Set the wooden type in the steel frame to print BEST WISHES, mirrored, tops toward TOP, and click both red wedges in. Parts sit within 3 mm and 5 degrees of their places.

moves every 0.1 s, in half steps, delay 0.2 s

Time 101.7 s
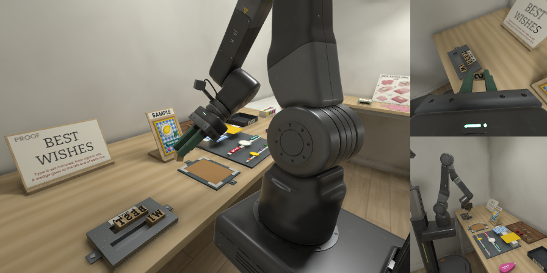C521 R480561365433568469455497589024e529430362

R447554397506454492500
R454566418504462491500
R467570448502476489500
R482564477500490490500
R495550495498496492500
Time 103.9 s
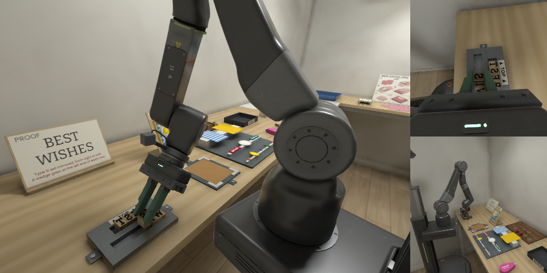C521 R466586337460576450422501563024e489446364

R502508501
R502508501
R502510501
R502510500
R502510500
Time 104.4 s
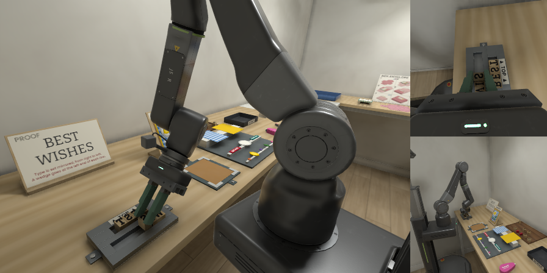C521 R466588338460576450422501563024e488448365

R502510500
R502508501
R505506503
R505502503
hold
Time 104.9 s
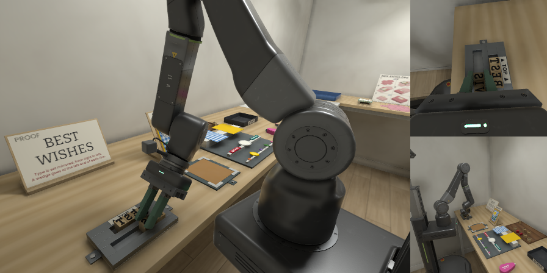C521 R466590338460576450422501563024e485451368

R502502501502500500500
hold
hold
R502500500500500500500
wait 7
R502500500500500500510
R502500500500500500509
hold
hold
hold
hold
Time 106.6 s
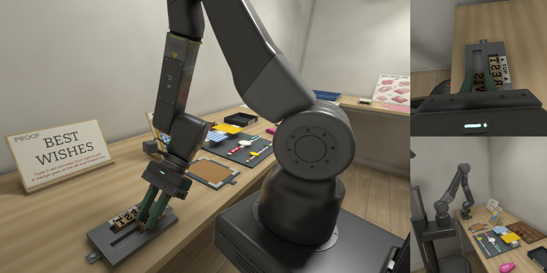C521 R466591338459576450422500563024e485451369

R502494500
R502478501
R504462509502504501500
R511452537502516501500
R520450567499528504500
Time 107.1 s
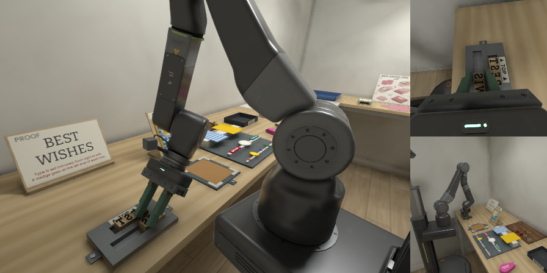C521 R466588339459576450423500563033e487449367

R526458601497540503500
R531472622496548501500
R530478628496548499500
R531480630496546501500
R531482630496542501500
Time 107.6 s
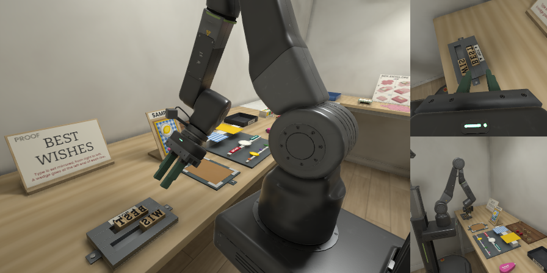C521 R472577363444575465448501585033e507440372

R533484630498540500500
R531482630499536502500
R531484630499532502500
R531486630500528500500
R531488630500526500500
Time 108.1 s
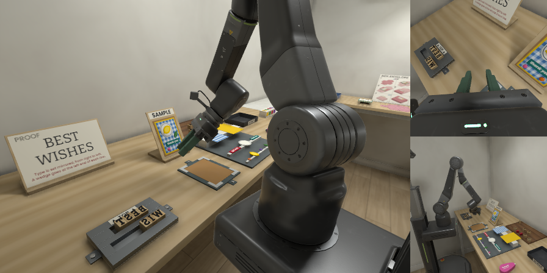C521 R481572398433573485482503598033e524438380

R529492631500524500500
R528494629498522499500
R528496629498520499500
R530498628500520498500
R530502628500518498500
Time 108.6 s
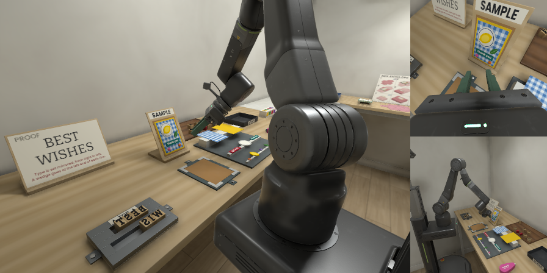C521 R489570434432573499504505600033e531442390

R530504627500516498500
R530506627500516498500
R530508627501516498500
R528510627501514496500
R528512627503514495500
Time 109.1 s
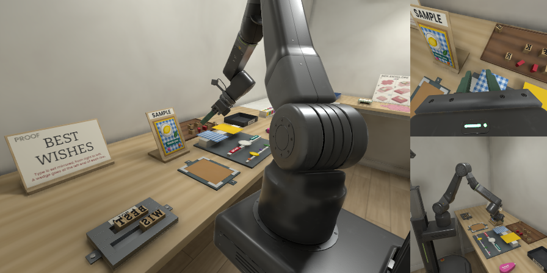C521 R497571469434574508520507598033e535452404

R528512627503514497500
R530512627506514499500
R530514627507514496500
R527516623507514496500
R522520612508512498500
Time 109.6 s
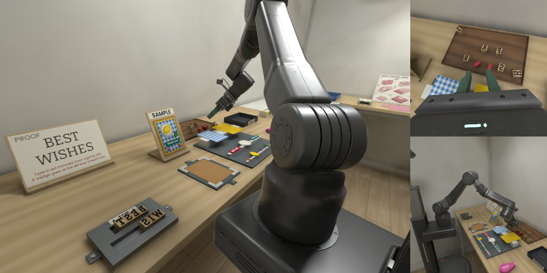C521 R506574504437576518532504595033e538467419

R521526596508510498500
R513532563504506499500
R505536532500504500500
R500530510
R498518500
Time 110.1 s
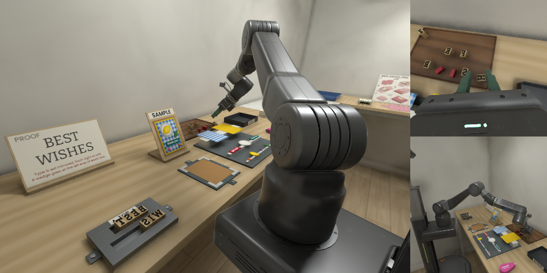C521 R511582529441576525540500592033e539487432

R497506497
hold
hold
hold
hold
hold
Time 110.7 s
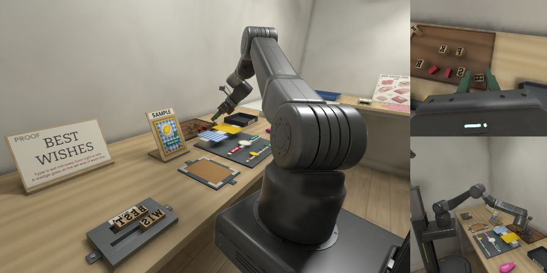C521 R511585529441576526541500591033e539491434

R497496497
hold
R499498496
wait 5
R501504498500502500500
R501512498
R501516498
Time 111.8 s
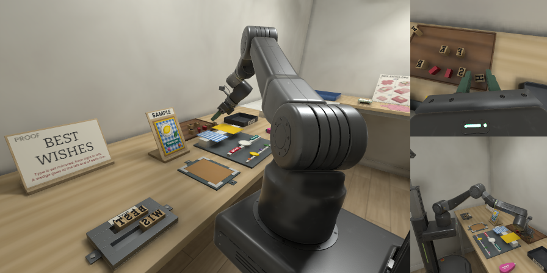C521 R511585529441576526541500591033e539491434

R501516498
R500512498
R500508498
hold
hold
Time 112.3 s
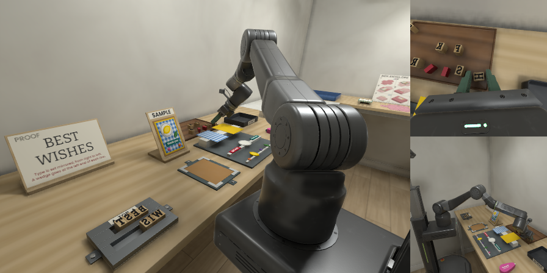C521 R511589529441576526541501591033e539493435

hold
R499498496500500500485
hold
hold
hold
hold
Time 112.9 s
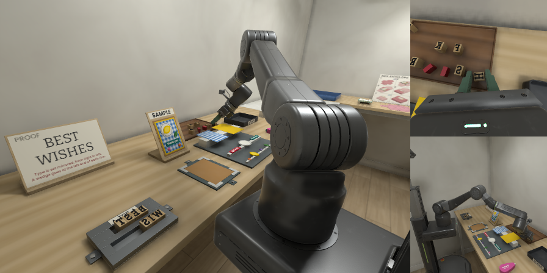C521 R511590529441576526541501591025e539494435

hold
R500488498502500500493
R500470498502500500504
R499448494
R499430486502498500500
R490426457502496501500
R478434417500492502500
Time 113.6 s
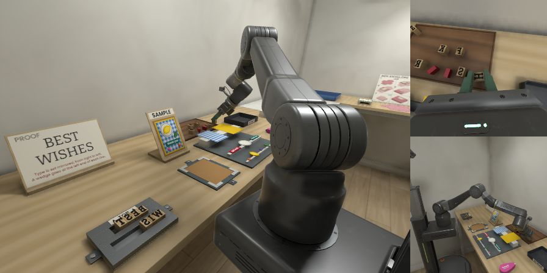C521 R511585529441576527541500591024e539490433

R471448386497490503500
R468462372495488503500
R467474368495488503500
R467478368495488503500
R467480368495486503500
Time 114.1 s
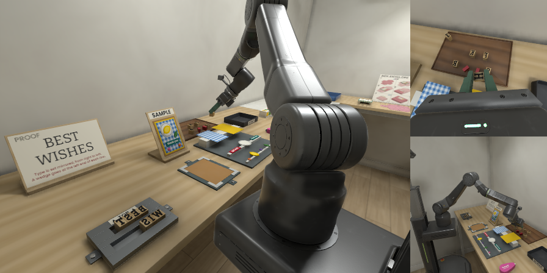C521 R506569507438575523535501594024e538467419

R467480368497486503500
R464482367499486502500
R466484366500484502500
R466486366500484502500
R466490366500484502500
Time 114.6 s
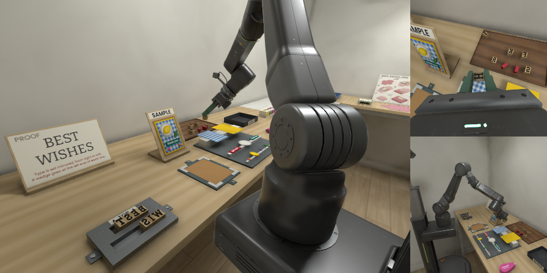C521 R497564472434574514524504597024e535449401

R464492367500484502500
R467494368500482502500
R466498366502480501500
R466502366502480501500
R466504366502478501500
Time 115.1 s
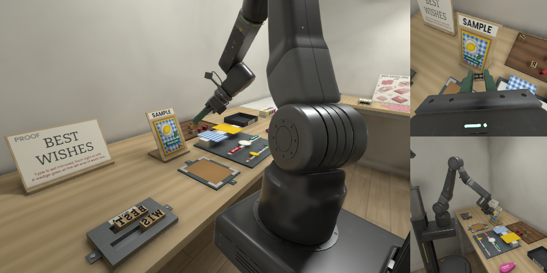C521 R488562436432573505510503599024e533438384

R467508368502474501500
R464512367502472500500
R464514367500470500500
R466516366500466500500
R467518368502462500500
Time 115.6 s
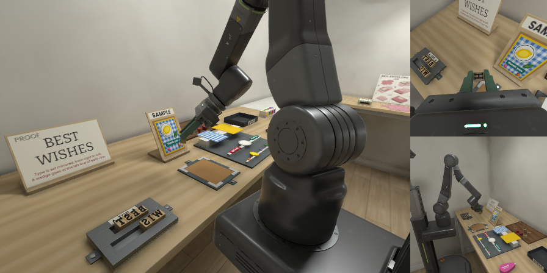C521 R479563401432573492489500599024e529433371

R467520368503460497500
R467522368504456499500
R465524369502452500500
R465526369502450500500
R469532378502452500500
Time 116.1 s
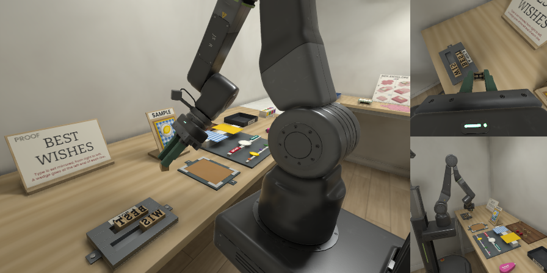C521 R470569365439574472455497589024e518433363

R473540393501458498500
R480548425499470496500
R490552459499484494500
R495544487497494495500
R500530498
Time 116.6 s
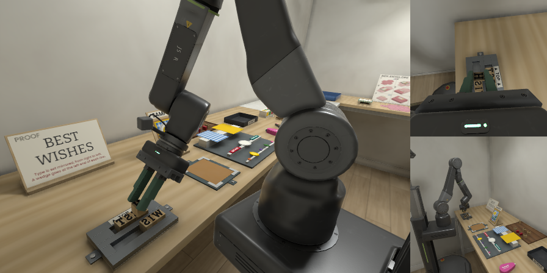C521 R463578335456576452424497565024e497440357

R500516502
hold
R502500500
hold
hold
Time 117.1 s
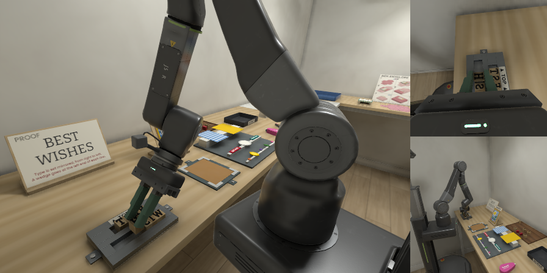C521 R462586334459576450423500563024e488446360

hold
hold
R502500501
hold
R502500501
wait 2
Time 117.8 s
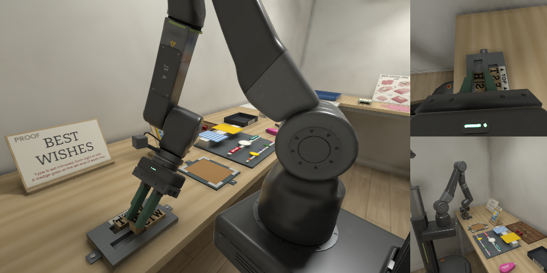C521 R463586334459576450423500563024e488446360

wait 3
R502502500
R502504501
R502506501
R502508500
R502510500
R502512500
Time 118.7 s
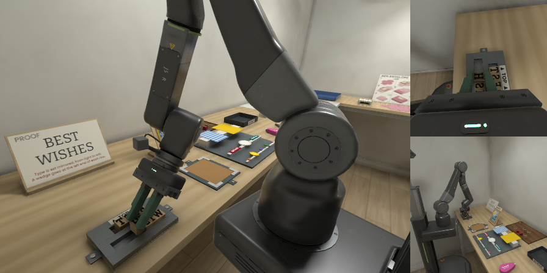C521 R463587334459576450423500563024e487447361

R502510500
R502510501
R503508503
R505506503
R505502503
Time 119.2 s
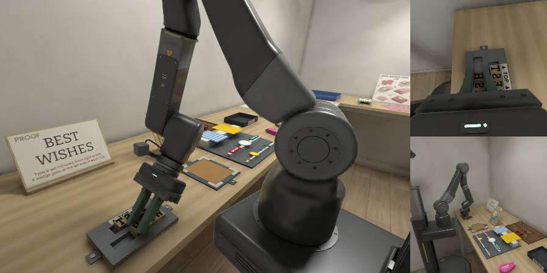C521 R463590334459576450423500564024e483450364

hold
hold
R502500500500500500500
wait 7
R502500500500500500510
R502500500500500500509
hold
hold
hold
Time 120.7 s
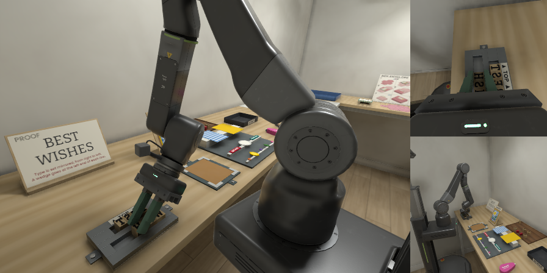C521 R463590334459576449423500563024e483451365

R502498500
R502494500
R502478501502500500500
R502458501505496503500
R502430501517482519500
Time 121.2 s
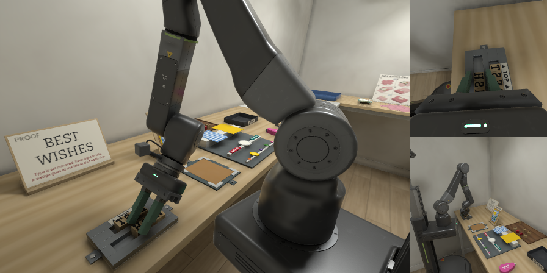C521 R463590335459576450423501563033e483451365

R501410506531468534500
R502396518543460543500
R500392533552458547500
R497396548557460548500
R494404563562462545500
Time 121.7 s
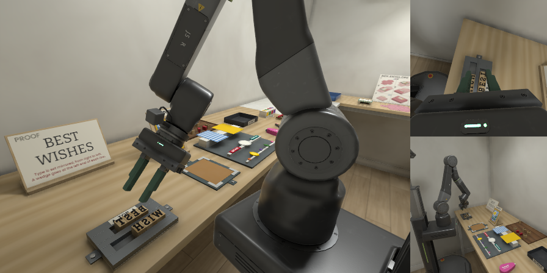C521 R463568338450576459414465538033e508433351

R493414582567466540500
R490424597569468533500
R488432608573468524500
R486440614576468517500
R487446618578466510500
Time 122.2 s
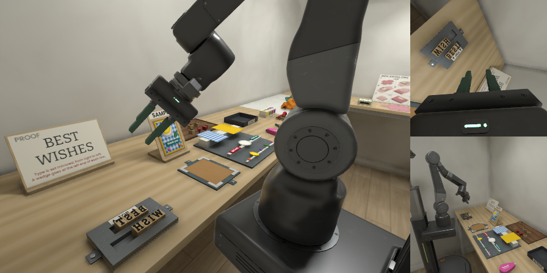C521 R461544359433572484432431476033e544425335

R488450622579466502500
R486456624577464494500
R487462626575462488500
R486472631572460483500
R486480633571460477500
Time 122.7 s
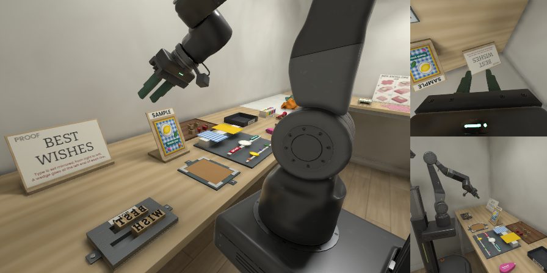C521 R458529391430570512454469417033e548425333

R487490635567458470500
R487500635564456466500
R487512635561454463500
R487522635558452458500
R486532633553450455500
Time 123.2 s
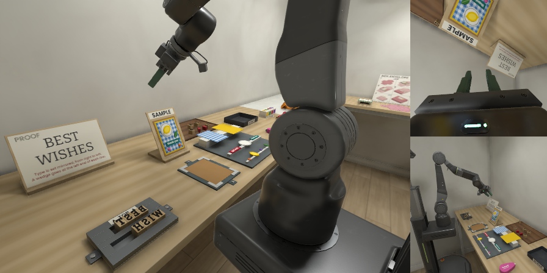C521 R454525426439573530494534406033e535426345

R488540630549450454500
R490548630546450452500
R489554628544448453500
R488562624540448452500
R489568620538450450500
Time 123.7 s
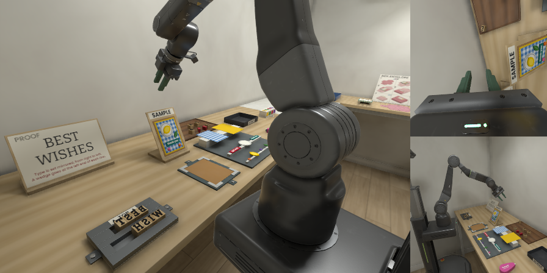C521 R451534461454579541554561442033e517435367

R489580611534450451500
R491592601530450452500
R493610584526450453500
R495620565520452454500
R497622540513456458500
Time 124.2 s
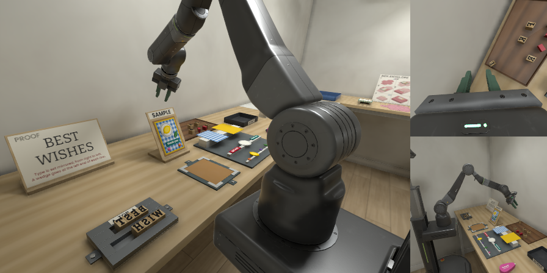C521 R448553492470582548593537496033e501453391

R499612521509460461500
R499590506505468470500
R500566498502478481500
R501542498502490491500
R501524498
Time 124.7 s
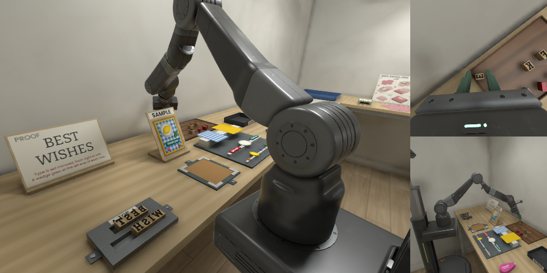C521 R447581500481586547594503533033e491474405

R501508498500500500500
hold
hold
hold
hold
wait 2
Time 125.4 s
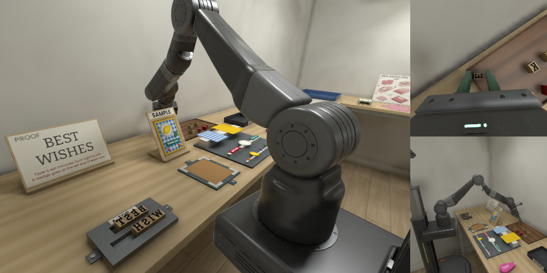C521 R447585500482587547593500536033e489477407

R500506498500498500500
R499514496
R500520498
R500518498
R501514498
R501508498
hold
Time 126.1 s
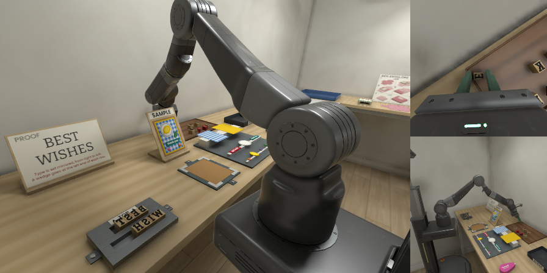C521 R446589500482587546593500537033e488480408

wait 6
R501498498500500500485
hold
hold
R500498498
hold
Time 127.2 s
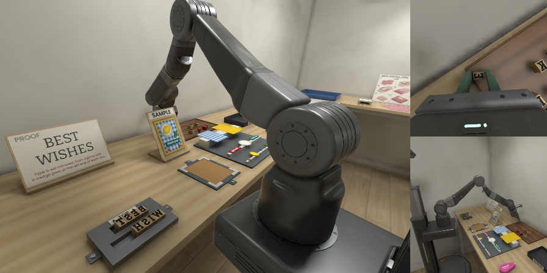C521 R447591499482587546593500537033e488480409

hold
R501488498500500500493
R501470498500500500504
R501448498501504504500
R502430500500510510500
R501410494497522521500
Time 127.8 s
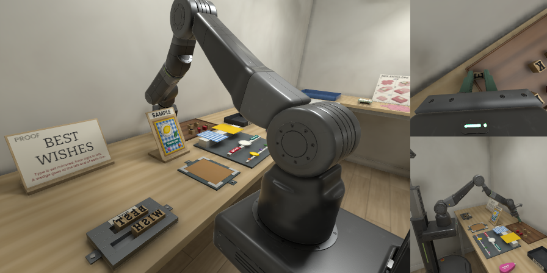C521 R447588499482587546593500537024e488479408

R502390483494538534500
R504378466489546542500
R505380450486548544500
R504392431482548545500
R506406412476550547500
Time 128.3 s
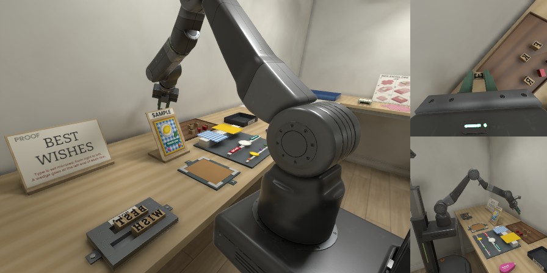C521 R447563496473583549596524511024e496462398

R509420397470550548500
R508432387468550547500
R509440381463550546500
R508446379460550547500
R510454376457550545500
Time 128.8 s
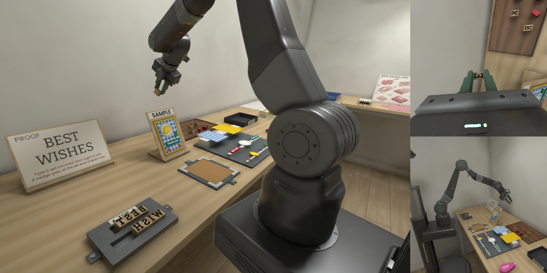C521 R449538472460579546570559460024e510441377

R509460374453550546500
R509464374451550544500
R509470374448548541500
R509480373446546540500
R509490371443544538500
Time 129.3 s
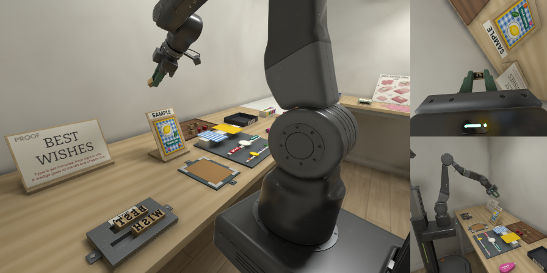C521 R451526439446576537514551415024e526429354

R509498371438544533500
R509506371435542530500
R509516373434540524500
R509524373431540520500
R509534373427538513500
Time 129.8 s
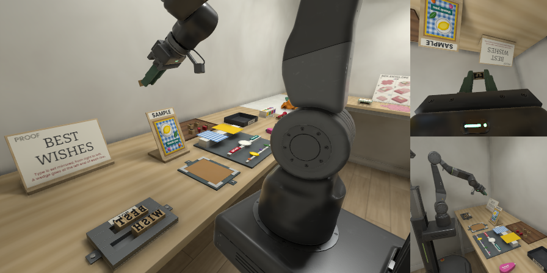C521 R454524405434572522465497407024e543425336

R509542374426536507500
R508548375426536501500
R508552375427536495500
R508558377427534486500
R506566379427532478500
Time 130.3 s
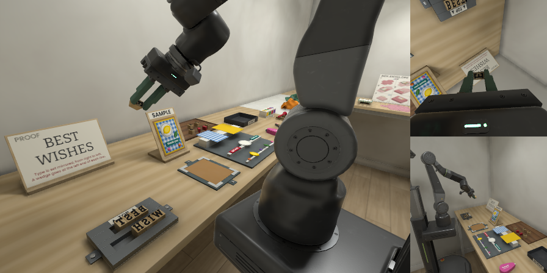C521 R457533371431572500439441448024e552426331

R507576389431534469500
R506588402437536461500
R505600419444538456500
R504612437451542450500
R503612458457542450500
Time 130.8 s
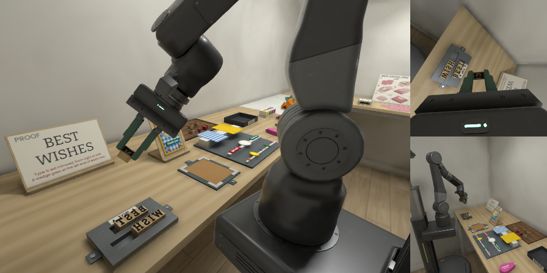C521 R459552340443578474418445512024e537426336

R503602477467540456500
R502584491477536464500
R503564497486528475500
R502542501490518486500
R502524501
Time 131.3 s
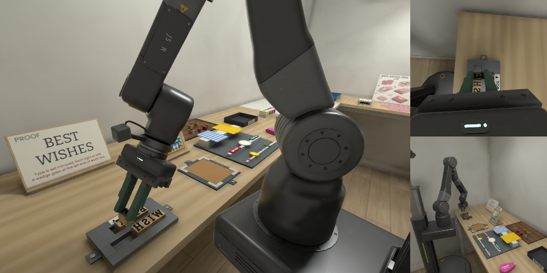C521 R460580330466586462418492557024e498437343

R502512501500500498500
hold
R502500500
hold
hold
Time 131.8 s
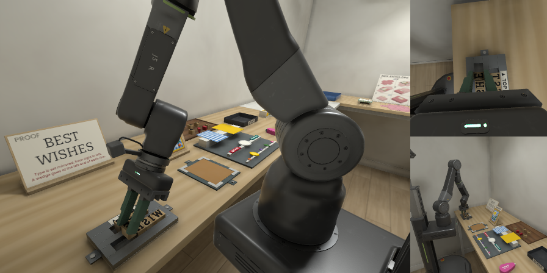C521 R460586330469587461422500563024e490442346

hold
hold
R502500501
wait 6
R502500501
R502504501
R502506501
R500508502
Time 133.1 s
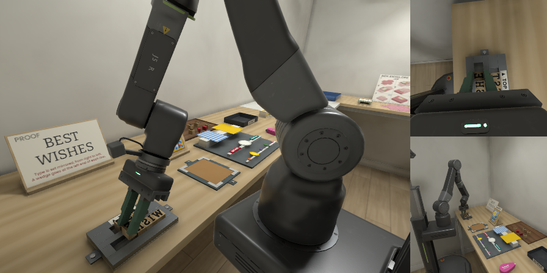C521 R460587330469587461422500563024e489442346

R500510500
R502510500
R502510501
R502510501
R502508501
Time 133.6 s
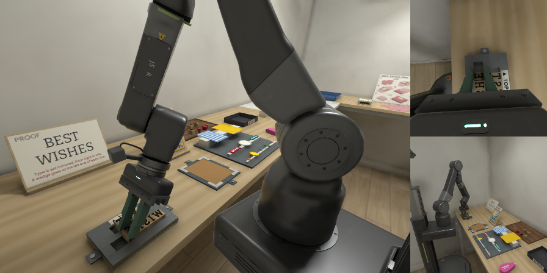C521 R460589330469587461422500563024e486444347

R505506503
R505502505
R505502503
hold
hold
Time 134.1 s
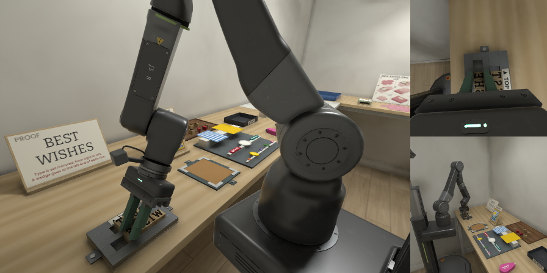C521 R460591331468586461422500563024e484446349

R502500500500500500500
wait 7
R502500500500500500510
R502500500500500500509
hold
hold
R500494502
R502482501
